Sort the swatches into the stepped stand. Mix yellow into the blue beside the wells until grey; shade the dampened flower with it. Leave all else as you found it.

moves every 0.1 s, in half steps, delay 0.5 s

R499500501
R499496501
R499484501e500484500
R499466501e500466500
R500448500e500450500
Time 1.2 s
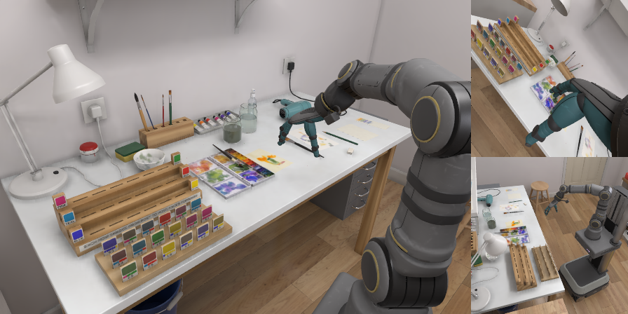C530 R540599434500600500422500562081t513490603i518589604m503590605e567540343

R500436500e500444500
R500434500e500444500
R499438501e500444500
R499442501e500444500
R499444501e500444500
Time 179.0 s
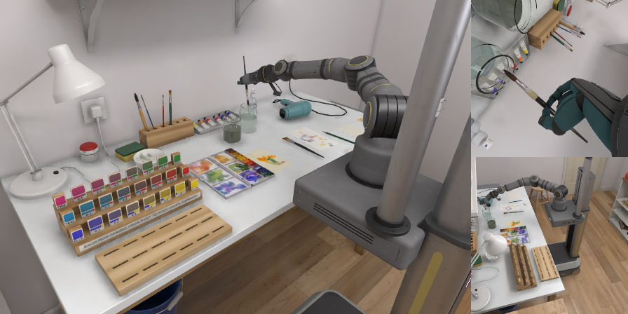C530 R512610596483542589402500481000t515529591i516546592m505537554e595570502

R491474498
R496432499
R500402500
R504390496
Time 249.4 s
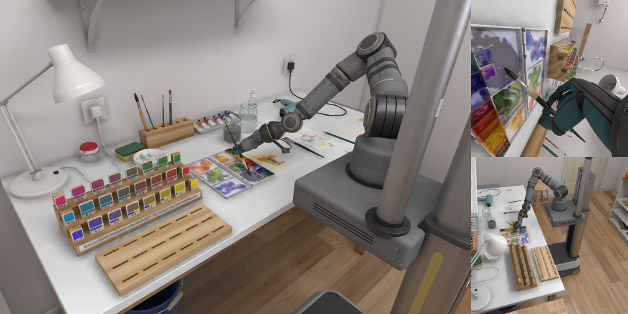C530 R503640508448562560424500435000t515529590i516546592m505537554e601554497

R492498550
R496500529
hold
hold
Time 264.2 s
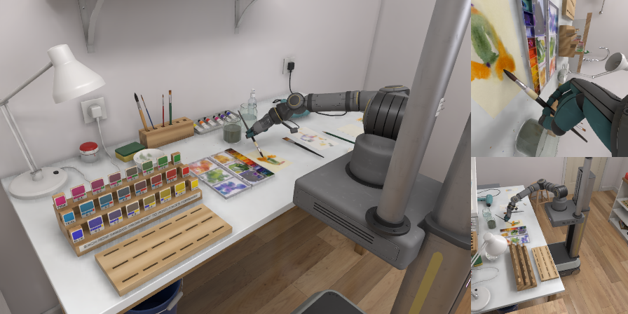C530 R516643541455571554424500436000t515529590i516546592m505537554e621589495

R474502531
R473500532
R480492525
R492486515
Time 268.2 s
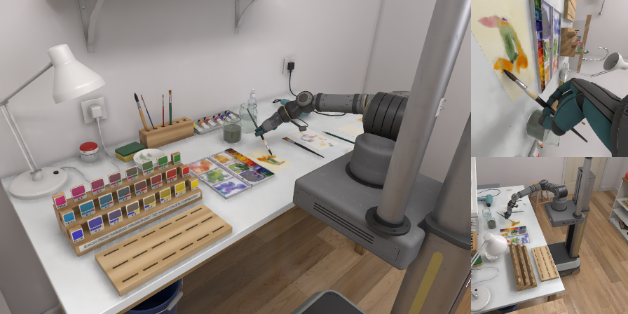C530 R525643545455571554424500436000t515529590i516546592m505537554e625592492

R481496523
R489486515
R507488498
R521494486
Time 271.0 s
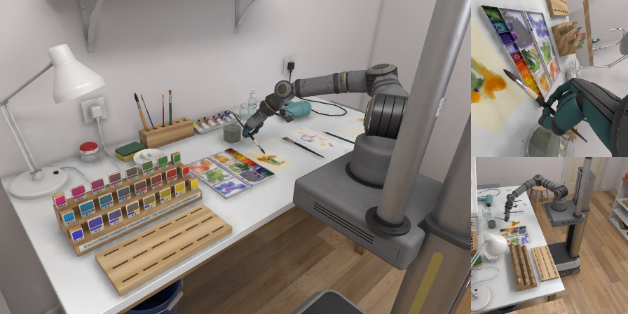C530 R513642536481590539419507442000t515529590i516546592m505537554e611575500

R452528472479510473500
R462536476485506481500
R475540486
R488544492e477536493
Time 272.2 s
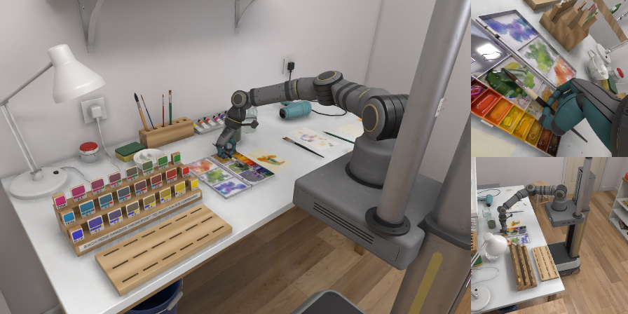C530 R495658524518598510417521448000t515529590i516546592m505537554e572582499

Rt500500501i500499500
Rt500499500i500501500
R500496500t500498499i500502499
R499486499t500498499i500503499
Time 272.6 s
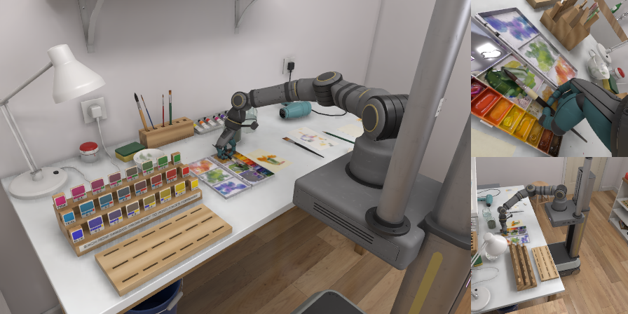C530 R495658524518598511417521448000t515529590i516546592m505537554e572582499

R496472496t500497500i500503500
R493462496t499496500i499506500m500499503
R493458496t500498500m500500505
R494468497t500499500m500499506
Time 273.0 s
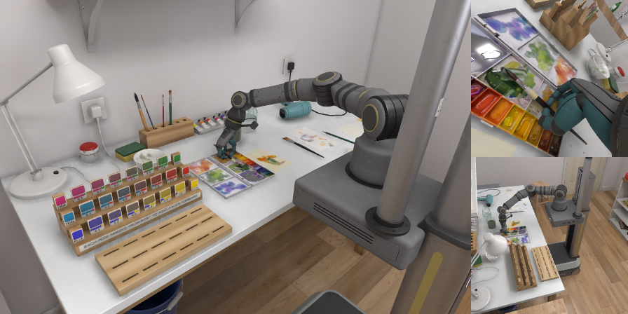C530 R495658524518598510417521449002t515528591i516547592m505537554e572582499

Rm500500505
hold
hold
Rm500500501
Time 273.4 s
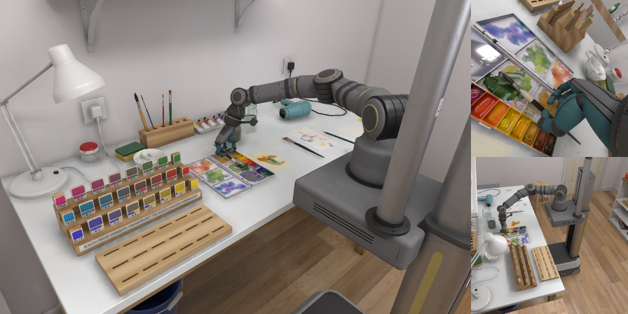C530 R495654524518598510417521449007t515524590i515552591m505537556e572580499

hold
R503484497t499494501i499506500
R507454490499498499500t498489500i498511500
R518434481499502501500t498486502i498516502
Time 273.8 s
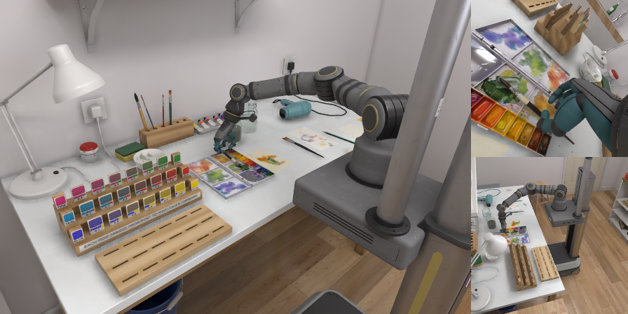C530 R494651523518598510417521449009t515524590i515554591m505536561e572578499

R536432473497512506500t499486507i499517509
R558438466496524510500t500485511i500513512
R580442457496530513500t500488510e629430501
R595440449496534513500i500503504e640424487
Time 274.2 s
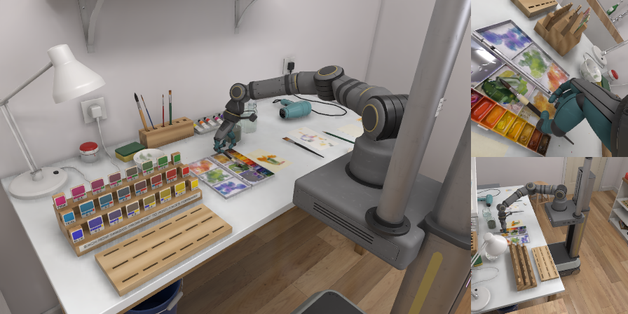C530 R494650523518598510417521449013t514521591i514558591m505536562e572578499

R604440443496536513500i500502501e642422470
R605438442493536513500
R606440440493536513500
R605440442493536513500
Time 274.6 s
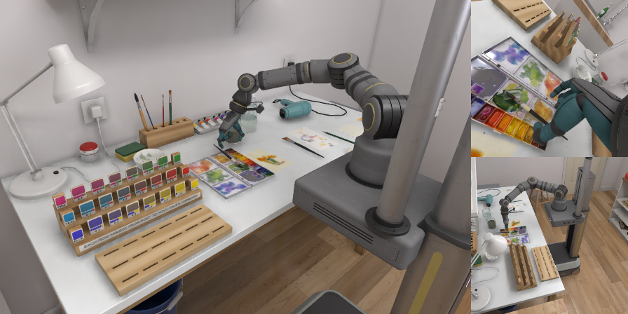C530 R500639519516598508412518455042t513503600i513578602m505536562e582569501

R602440442495534512500
R592448446495532512500
R576456456496526510500
R554470471497518506500
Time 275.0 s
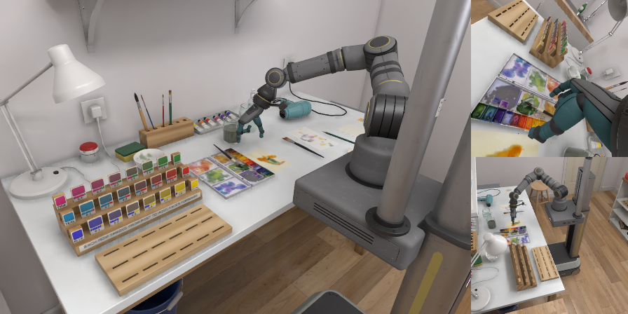C530 R516629510509600504404510473047t513498604i513580604m505536562e604556497

R530482485497510503500
hold
hold
hold
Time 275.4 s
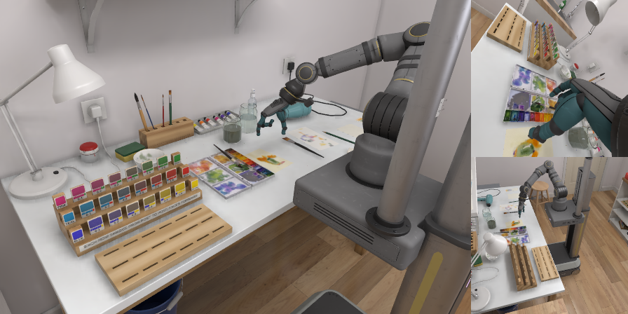C530 R532620500502600501400502492048t513498604i513580604m505536562e624544483

R499500501
hold
hold
hold
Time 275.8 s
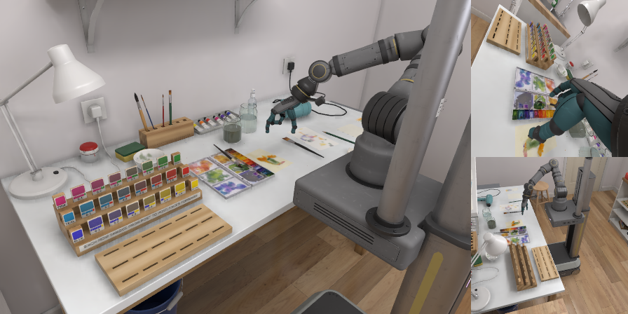C530 R537617497500600500400500498048t513498604i513580604m505536562e632541475

R499500501
hold
hold
R500500503
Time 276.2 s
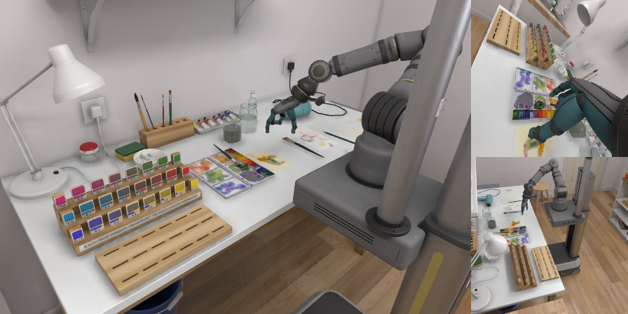C530 R537617498500600500400500498048t513498604i513580604m505536562e632542475

hold
hold
hold
hold
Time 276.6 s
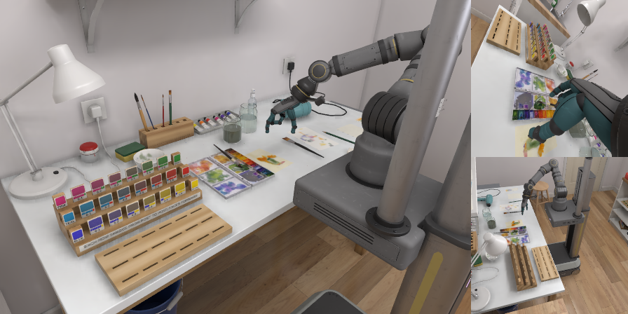C530 R537617498500600500400500498048t513498604i513580604m505536562e631542475

hold
hold
hold
hold
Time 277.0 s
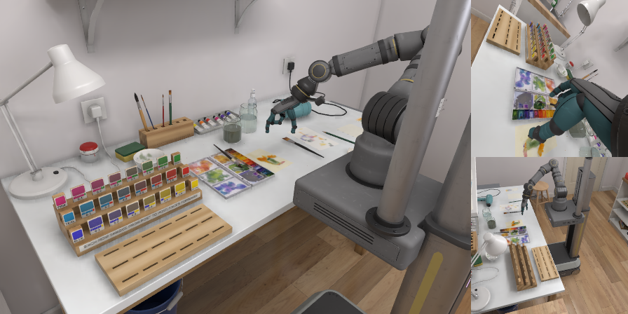C530 R537617498500600500400500498048t513498604i513580604m505536562e632542475

hold
hold
hold
hold
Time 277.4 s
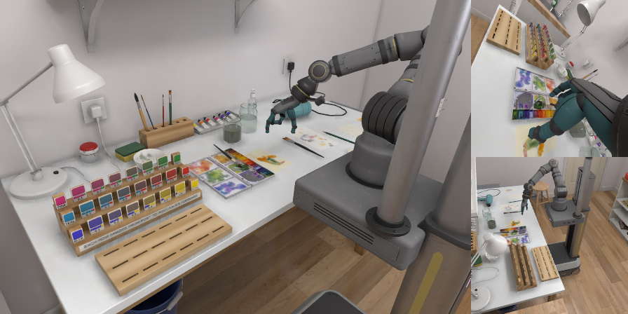C530 R537617498500600500400500498048t513498604i513580604m505536562e632542475

hold
hold
hold
hold
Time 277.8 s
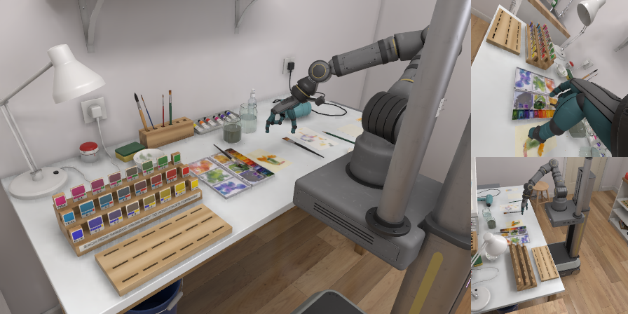C530 R537617498500600500400500498048t513498604i513580604m505536562e632542475

done
